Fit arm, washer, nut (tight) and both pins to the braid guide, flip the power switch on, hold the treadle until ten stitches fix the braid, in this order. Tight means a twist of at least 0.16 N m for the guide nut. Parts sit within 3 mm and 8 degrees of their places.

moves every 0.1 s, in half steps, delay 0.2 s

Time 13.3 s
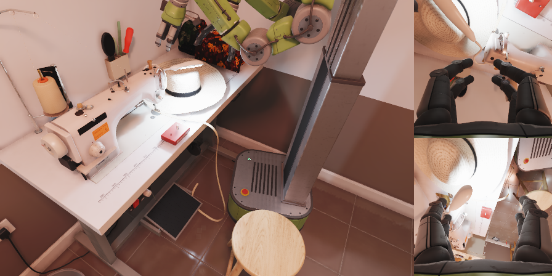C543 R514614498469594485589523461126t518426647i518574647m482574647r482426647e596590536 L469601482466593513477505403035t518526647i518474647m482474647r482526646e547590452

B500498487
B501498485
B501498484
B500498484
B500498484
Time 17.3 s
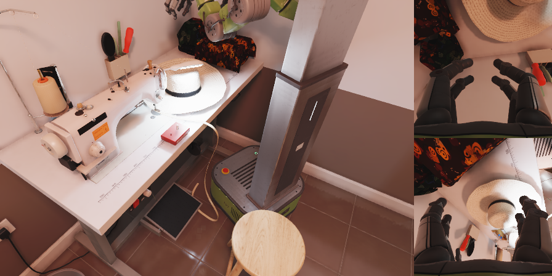C543 R526614560467594509541523412126t518426647i518574647m482574647r482426647e612590535 L471602565479593530431508428035t518526647i518474647m482474647r482526646e519591499

L437508420499466496500e490502478
L437506418499466496500
L437508418499464496500
L435508417499464496500
L437506420499466498500
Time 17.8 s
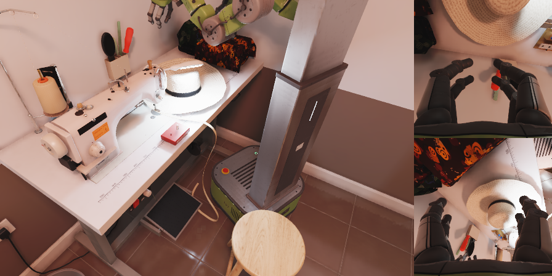C543 R526614560467594509541523412126t518426647i518574647m482574647r482426647e612590535 L453604543476594523458511410035t518526647i518474647m482474647r482526646e517591491

L437506420499466498500
L437506420499466496500
L435508419499464496500
L437506420499466498500
L437506418499466498500
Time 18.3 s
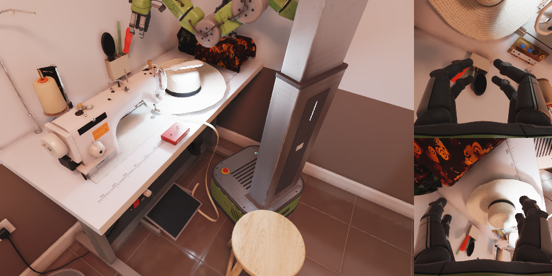C543 R526614560467594509541523412126t518426647i518574647m482574647r482426647e612590535 L435606521474595515490513401035t518526647i518474647m482474647r482526646e510591488

L437506420499466496500
L439510421499464496500
L442514424499464496500
L448522432499464498500
L452528437499464498500
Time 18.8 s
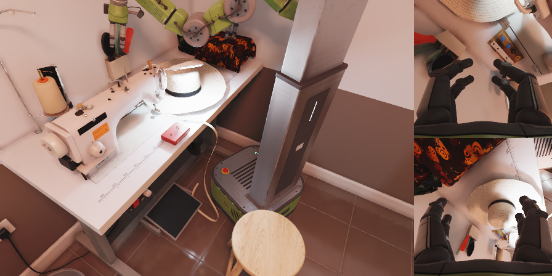C543 R526614560467594509541523412126t518426647i518574647m482574647r482426647e612590535 L417610499476597506523512403035t518526647i518474647m482474647r482526646e498589484

L460536446502466494500
L466540454503466490500
L472546460502466488500
L477552466502466488500
L482558471504468489500
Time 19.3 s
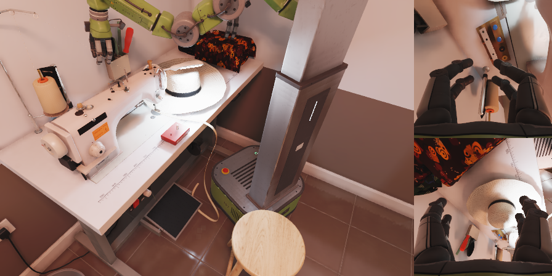C543 R526614560467594509541523412126t518426647i518574647m482574647r482426647e612590535 L405619483482598500554510416035t518526647i518474647m482474647r482526646e488588479

L485562474504468489500
L487564475502466488500
L487566475502468488500
L489566480503472490500
L492564485502478494500
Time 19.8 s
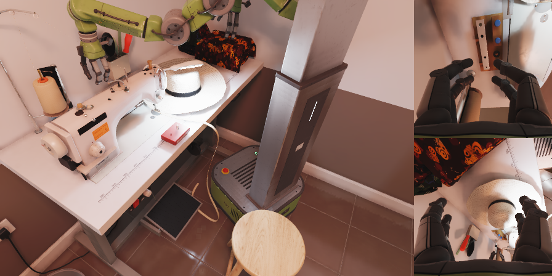C543 R526614560467594509541523412126t518426647i518574647m482574647r482426647e612590535 L400637475495600499578503437035t518526647i518474647m482474647r482526646e480585477

L497556491501488498500
L501544496
L504522501
L504506501
hold
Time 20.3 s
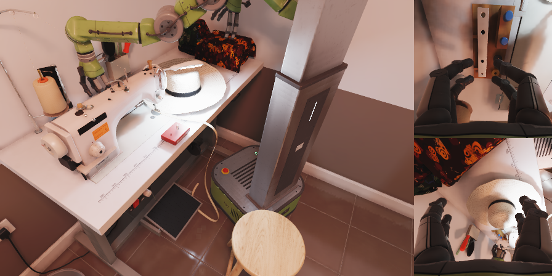C543 R526614560467594509541523412126t518426647i518574647m482574647r482426647e612590535 L398652472501600500586499448035t518526647i518474647m482474647r482526646e475582475

hold
L502496501
hold
hold
hold
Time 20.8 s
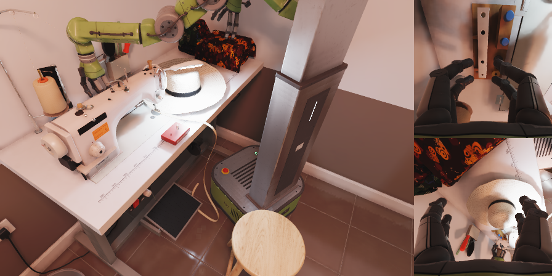C543 R526614560467594509541523412126t518426647i518574647m482574647r482426647e612590535 L398652473500600500586500448035t518526647i518474647m482474647r482526646e475582475

hold
hold
L502498499500498500500
hold
hold
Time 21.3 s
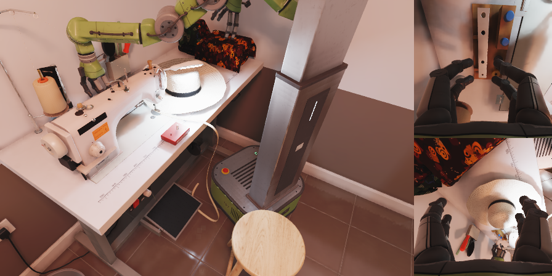C543 R526614560467594509541523412126t518426647i518574647m482574647r482426647e612590535 L398652473500600500586500448035t518526647i518474647m482474647r482526646e475582475

L501522502
L499546504500498500500
L501558504
L502556501e484488499
L502546499e484490499
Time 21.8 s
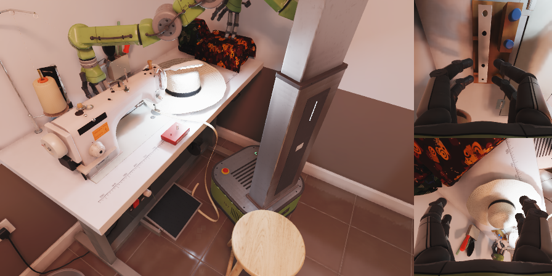C543 R526614560467594509541523412126t518426647i518574647m482574647r482426647e612590535 L397659473500600500586499450035t518526647i518474647m482474647r482526646e473580475

L502530499e484486499
L502512501
L504502499
hold
hold
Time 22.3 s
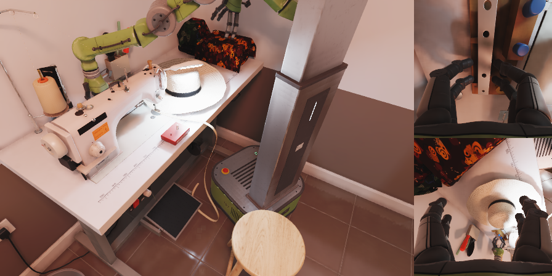C543 R526614560467594509541523412126t518426647i518574647m482574647r482426647e612591535 L397668473500600500586500450035t518526647i518474647m482474647r482526646e469577475

hold
hold
hold
L504496501
hold
hold
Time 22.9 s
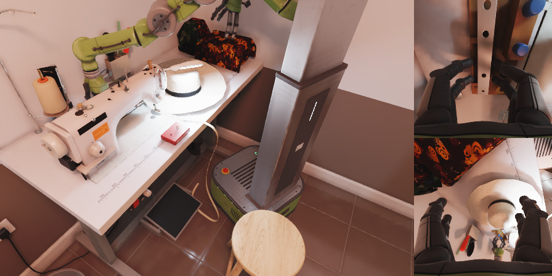C543 R526614560467594509541523412126t518426647i518574647m482574647r482426647e612591535 L398669473500600500586500450035t518526647i518474647m482474647r482526646e469577475

hold
hold
Lt500499500
Lt500495500i500505500m500505500r500495500
hold
Lt500495500i500505500m500505500
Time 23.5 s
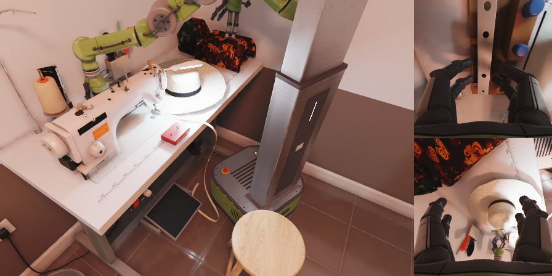C543 R526614560467594509541523412126t518426647i518574647m482574647r482426647e612591535 L398668473500600500586500450035t518526647i518474647m482474647r482526646e470577475

Lt500495500i500505500m500505500r500495500
Lt500495500i500505500m500505500r500495500
Lt500495500i500505500m500505500r500495500
Lt500500499i500501500m500501500r500498500
Lt500492497i500512496m500512496r500489496
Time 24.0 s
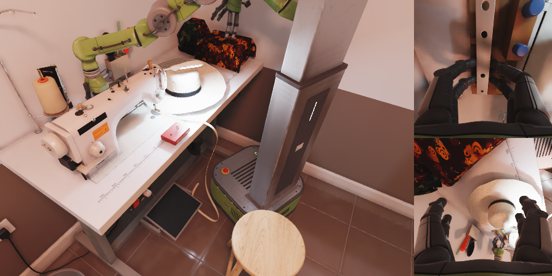C543 R526614560467594509541523412126t518426647i518574647m482574647r482426647e612591535 L398668473500600500586500450022t518519647i518481647m482481647r482519647e470577475

Lt500484493i500523490m500522490r500478490
Lt500478490i500530485m500530485r500471485
Li500528486m500528486r500472486
Lt500480491
Lr500473487
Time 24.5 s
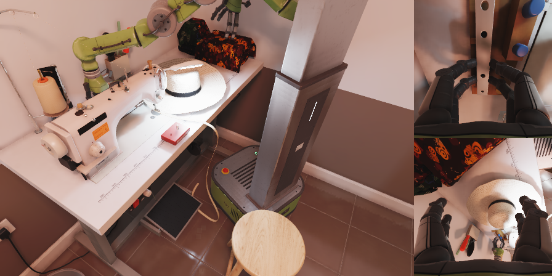C543 R526614560467594509541523412126t518426647i518574647m482574647r482426647e612591535 L398668473500600500586500450018t518517646i518483646m482483646r482517646e470577475

Li500528486
L502482499
L504458499
L506438500
L508428502501500502500
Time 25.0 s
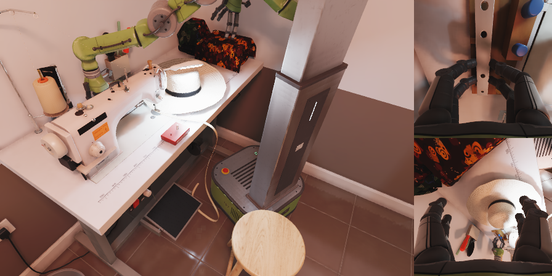C543 R526614560467594509541523412126t518426647i518574647m482574647r482426647e612591535 L397667473500600500586500450018t518517646i518483646m482483646r482517646e470578475

L515420505500500506500
L531412509499500510500
L542404513500500513500
L544402513502500513500
L543402515502500513500
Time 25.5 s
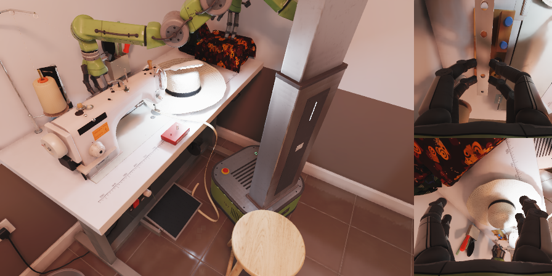C543 R526614560467594509541523412126t518426647i518574647m482574647r482426647e612591535 L401648474495600500586504450018t518517646i518483646m482483646r482517646e481587476

L543402515500500515500
L545402512500502515500
L548404506500502515500
L558412495500500513500
L570424482499500510500
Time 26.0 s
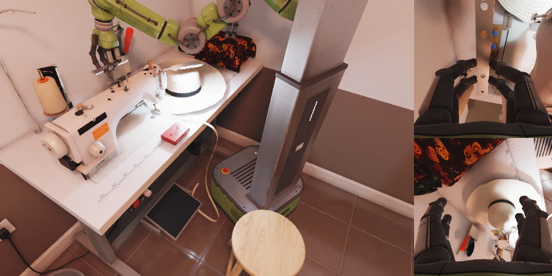C543 R526614560467594509541523412126t518426647i518574647m482574647r482426647e612591535 L412622478480598501584518449018t518517646i518483646m482483646r482517646e494592477

L580442466496500505500
L584462452494500500500
L585478440493500496500
L583490435494500494500
L584498432494500494500
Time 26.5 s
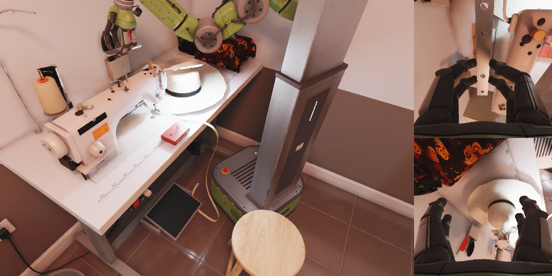C543 R526614560467594509541523412126t518426647i518574647m482574647r482426647e612591535 L430604472471596499582524449018t518517646i518483646m482483646r482517646e509590475

L584502432492498493500
L583508433492498493500
L584516436492500493500
L581532441494500492500
L576552450497500489500
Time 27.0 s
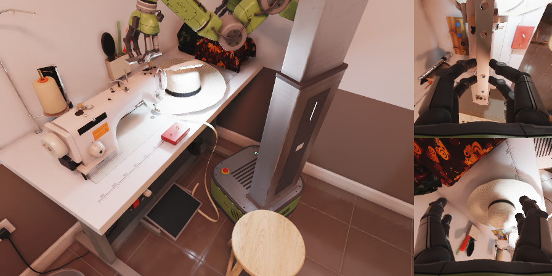C543 R526614560467594509541523412126t518426647i518574647m482574647r482426647e612591535 L452603454475597493584518448018t518517646i518483646m482483646r482517646e528588475

L564574463500500485500
L551588478505500485500
L539596489505500485500
L533600495505500485500
L530600499506500487500
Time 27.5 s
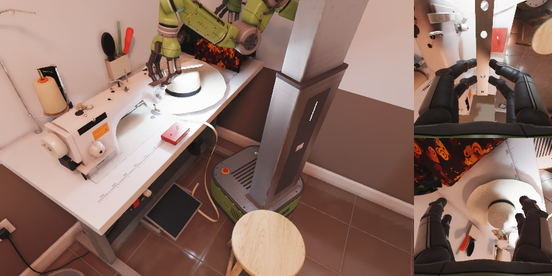C543 R526614560467594509541523412126t518426647i518574647m482574647r482426647e612591535 L470619443484599493585510448018t518517646i518483646m482483646r482517646e539594479

L529600501506500487500
L527596502505500489500
L523592501505500491500
L515578500504500493500
L508560500
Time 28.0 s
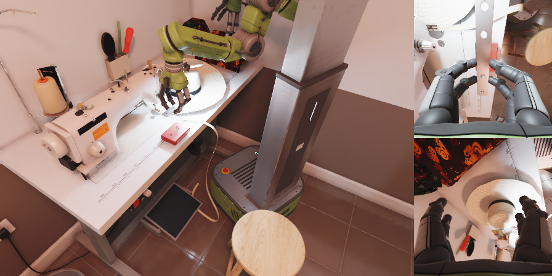C543 R526614560467594509541523412126t518426647i518574647m482574647r482426647e612591535 L478646443497600499585502448018t518517646i518483646m482483646r482517646e544602482

L504534499
L502512501
hold
hold
hold
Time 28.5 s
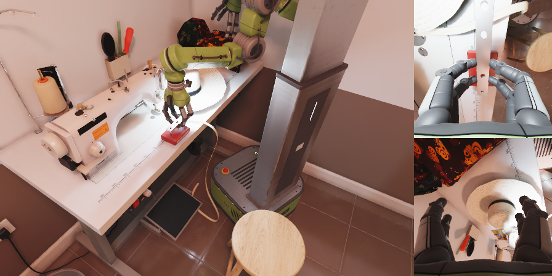C543 R526614560467594509541523412126t518426647i518574647m482574647r482426647e612591535 L480660443500600501585500448018t518517646i518483646m482483646r482517646e545603483

hold
hold
L500506500
L500514500
L500518500500502500500
L500516500
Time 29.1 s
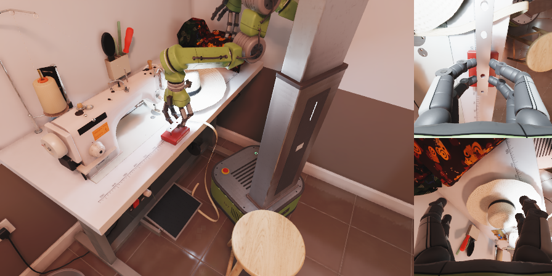C543 R526614560467594509541523412126t518426647i518574647m482574647r482426647e612591535 L480661443500600500585500448018t518517646i518483646m482483646r482517646e545604483

L502518501
L504522501
hold
L503520503
Lm500513494r500488495
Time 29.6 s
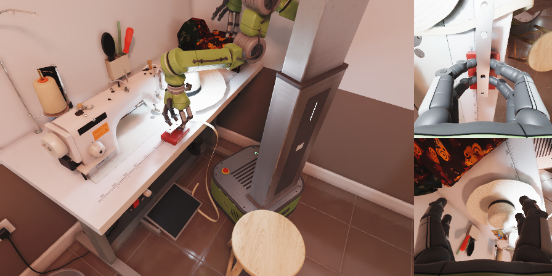C543 R526614560467594509541523412126t518426647i518574647m482574647r482426647e612590535 L480664443499600500585500447017t518517646i518483646m482486645r482514645e545604483

hold
hold
hold
Lm500511495r500486492
hold
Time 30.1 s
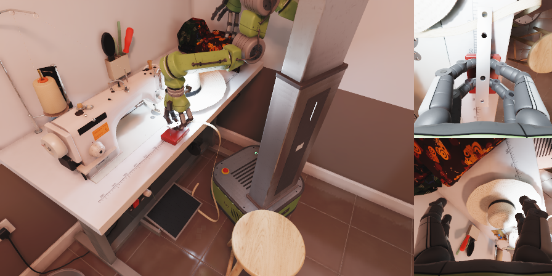C543 R526614560467594509541523412126t518426647i518574647m482574647r482426647e612591535 L480666443501600501585500447017t519517646i518483645m482494642r482505642e545604483

hold
Lt500480491m500515492
hold
hold
hold
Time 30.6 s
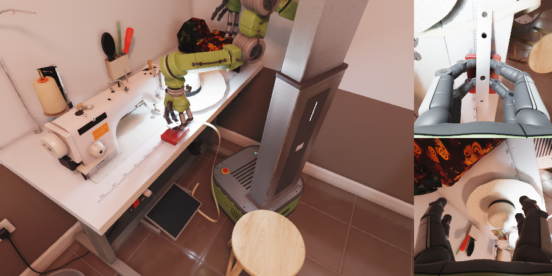C543 R526614560467594509541523412126t518426647i518574647m482574647r482426647e612591535 L480666443501600501585500447017t519517646i518483645m482494642r482505642e545604483

hold
hold
hold
hold
hold
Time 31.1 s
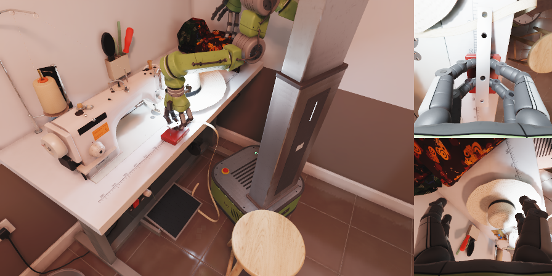C543 R526614560467594509541523412126t518426647i518574647m482574647r482426647e612591535 L480666443501600501585500447017t519517646i518483645m482494642r482505642e545604483

hold
hold
hold
hold
hold
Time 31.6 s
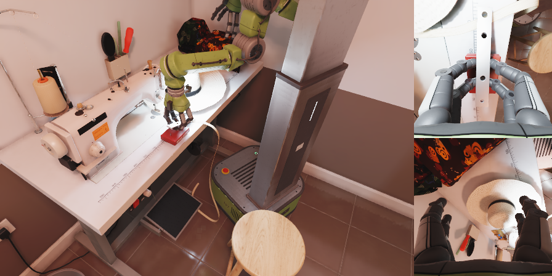C543 R526614560467594509541523412126t518426647i518574647m482574647r482426647e612591535 L480666443501600501585500447017t519517646i518483645m482494642r482505642e545604483

hold
hold
hold
Lt500487495i500517493m500510495r500491495
Lt500498499i500503499m500502499r500498499
Lt500501500i500499500m500499500r500501500
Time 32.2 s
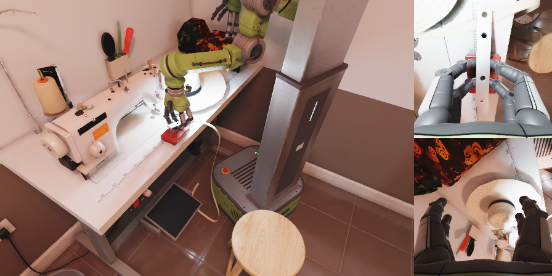C543 R526614560467594509541523412126t518426647i518574647m482574647r482426647e612591535 L480666443501600501585500447017t519517646i518483645m482494642r482505642e545604483

Lt500502500i500499500m500498500r500502500
Lt500502500i500499500m500498500r500502500
Lt500502500i500498500m500497500r500503500
Lt500505500i500495500m500490502r500511502
Lm500488503r500513503
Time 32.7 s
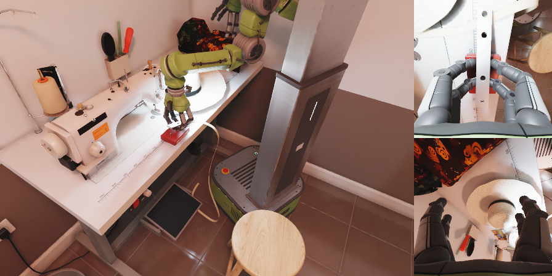C543 R526614560467594509541523412126t518426647i518574647m482574647r482426647e612591535 L480666443500600501585500447023t519520646i518481646m482492642r482507642e545604483

Lt500502500i500497500m500489503r500512503
Lm500492502
Li500500501r500504502
Lm500497501
Lr500502501
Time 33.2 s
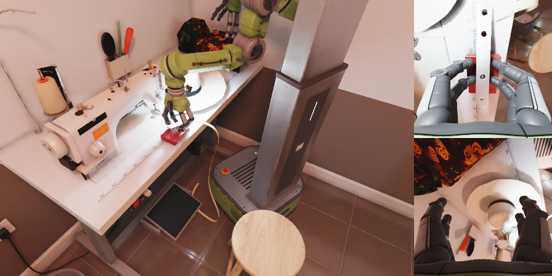C543 R526614560467594509541523412126t518426647i518574647m482574647r482426647e612591535 L480666443500600500585500447031t519523646i518476646m482479646r482521645e545604483

hold
hold
hold
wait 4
L502498501497500503500
L504496501489500507500
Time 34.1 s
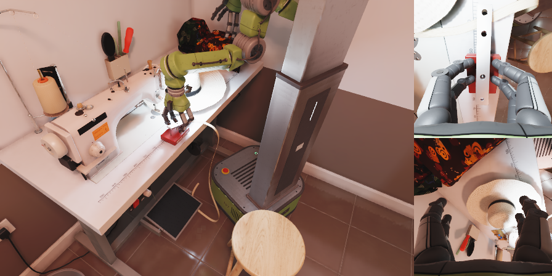C543 R526614560467594509541523412126t518426647i518574647m482574647r482426647e612591535 L480666443500600500585500447031t519523646i518476647m482477647r482523647e545604483

L505496504482500511500
L506496506474500515500
L506494508471500518500
L508492509471500518500
L506494506476502516500
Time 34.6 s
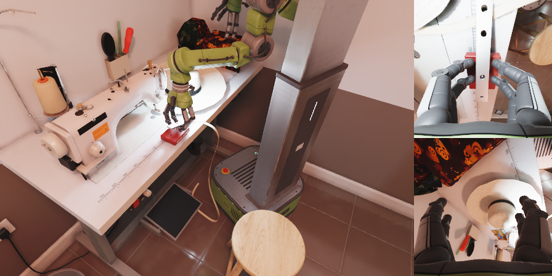C543 R526614560467594509541523412126t518426647i518574647m482574647r482426647e612591535 L481665443491598485585500447031t519523646i518476647m482477647r482523647e553603486

L503496503481502513500
L501498502489500509500
hold
hold
hold
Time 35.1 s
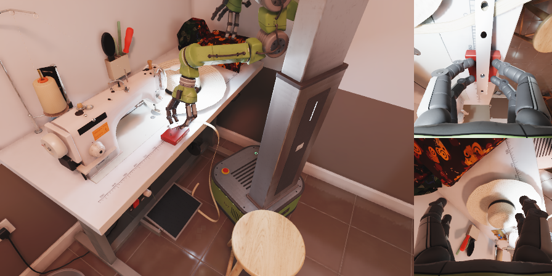C543 R526614560467594509541523412126t518426647i518574647m482574647r482426647e612591535 L481664444480593469585501447031t519523646i518476647m482477647r482523647e567599487

hold
hold
L502502501
hold
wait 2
L500500500498500499500t500496500i500505500m500504500r500495500
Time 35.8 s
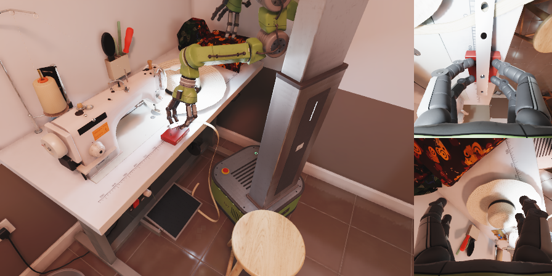C543 R526614560467594509541523412126t518426647i518574647m482574647r482426647e612591535 L481664444480593469585501447031t519523646i518476647m482477647r482523647e567599487

Lm500505500
Lt500496500i500505500r500495500
L501498498t500496500i500506500m500505500r500495500
Lt500496501i500506500m500502500r500495500
Lt500499500i500504499m500504499r500496499
Lt500490496i500517493m500517493r500483493
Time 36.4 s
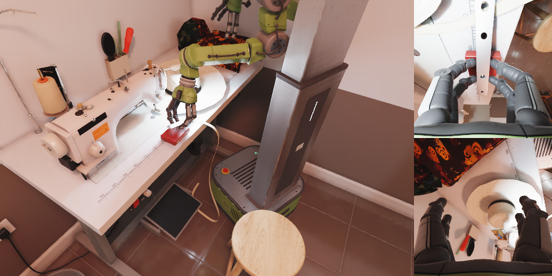C543 R526614560467594509541523412126t518426647i518574647m482574647r482426647e612591535 L481664444480593468585500447022t519519646i518481647m482481647r482519647e567599486

Lt500481490i500528485m500529486r500472485
Lt500477488i500533481m500533482r500467481
Lt500478489i500532482r500468482
Li500532483r500468483
hold
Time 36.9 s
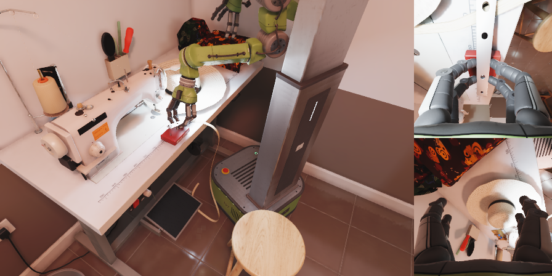C543 R526614560467594509541523412126t518426647i518574647m482574647r482426647e612591535 L481664444480593468585500447018t519517646i518483646m482483646r482516646e567599486

L500496500502500499500
L500492500510500495500
L499488498517500491500
L498490493524498484500
L496494493529498482500
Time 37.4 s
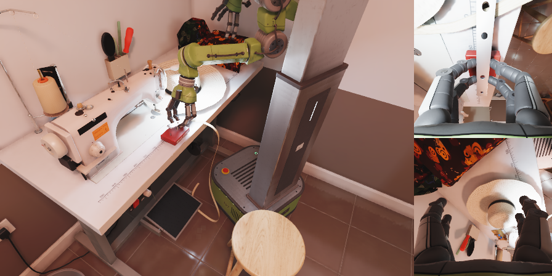C543 R526614560467594509541523412126t518426647i518574647m482574647r482426647e612591535 L481663444482595473585500447017t519517646i518483646m482483646r482516646e566600487

L494494492529498482500
L494494492526500483500
L498496493521500487500
L499496496513498491500
hold
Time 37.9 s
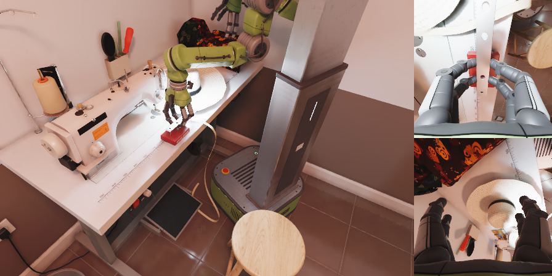C543 R526614560467594509541523412126t518426647i518574647m482574647r482426647e612591535 L480662443497600496585500447017t519517646i518483646m482483646r482516646e550603485

hold
hold
hold
hold
hold
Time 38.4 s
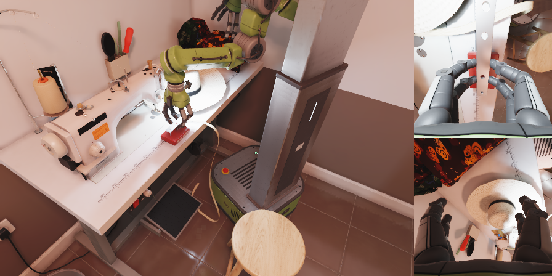C543 R526614560467594509541523412126t518426647i518574647m482574647r482426647e612591535 L480662443500600500586500448017t519517646i518483646m482483646r482516646e546604483

hold
hold
hold
hold
hold
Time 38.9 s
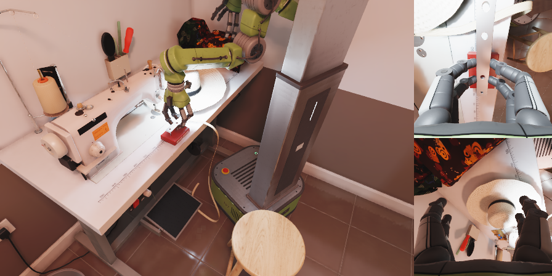C543 R526614560467594509541523412126t518426647i518574647m482574647r482426647e612591535 L480662443500600500586500448017t519517646i518483646m482483646r482516646e546604483

hold
hold
hold
hold
hold
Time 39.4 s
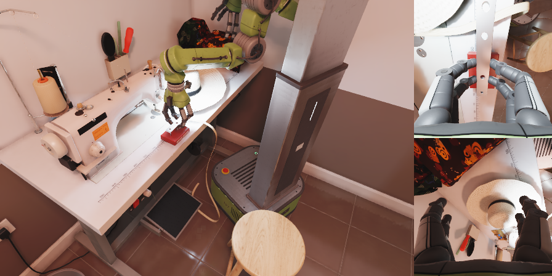C543 R526614560467594509541523412126t518426647i518574647m482574647r482426647e612591535 L480662443500600500586500448017t519517646i518483646m482483646r482516646e546604483

hold
hold
hold
hold
hold
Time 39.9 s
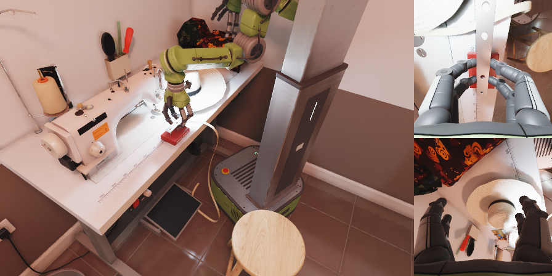C543 R526614560467594509541523412126t518426647i518574647m482574647r482426647e612591535 L480662443500600500586500448017t519517646i518483646m482483646r482516646e546604483

Lr500469484
hold
hold
hold
hold
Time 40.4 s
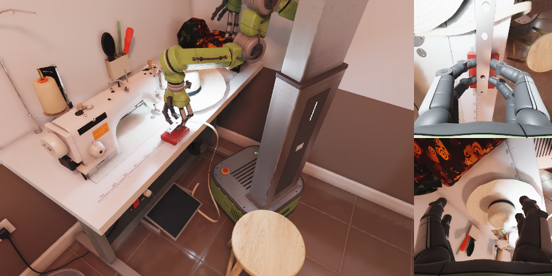C543 R526614560467594509541523412126t518426647i518574647m482574647r482426647e612591535 L480662443500600500586500448017t519517646i518483646m482483646r482516646e546604483

hold
hold
hold
hold
hold
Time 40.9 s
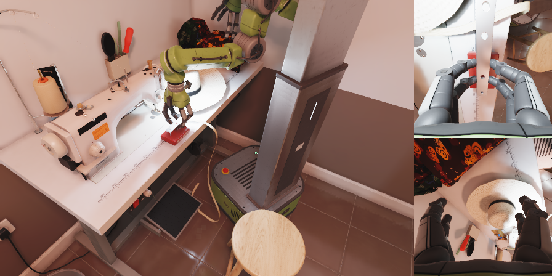C543 R526614560467594509541523412126t518426647i518574647m482574647r482426647e612591535 L480662443500600500586500448017t519517646i518483646m482483646r482516646e546604483

hold
hold
hold
hold
hold
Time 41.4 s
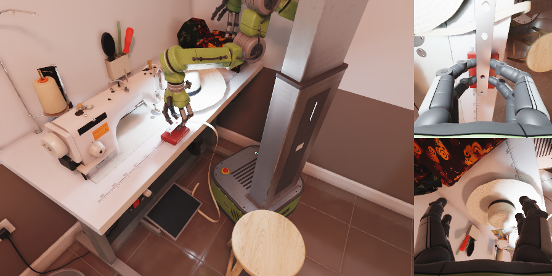C543 R526614560467594509541523412126t518426647i518574647m482574647r482426647e612591535 L480662443500600500586500448017t519517646i518483646m482483646r482516646e546604483

hold
hold
hold
hold
hold
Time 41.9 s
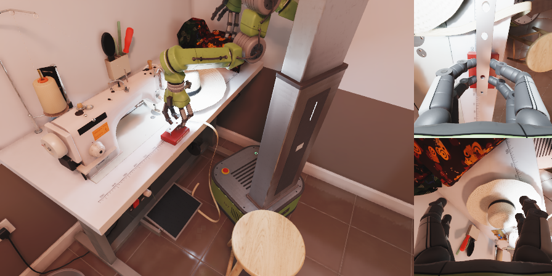C543 R526614560467594509541523412126t518426647i518574647m482574647r482426647e612591535 L480662443500600500586500448017t519517646i518483646m482483646r482516646e546604483

hold
hold
hold
hold
hold
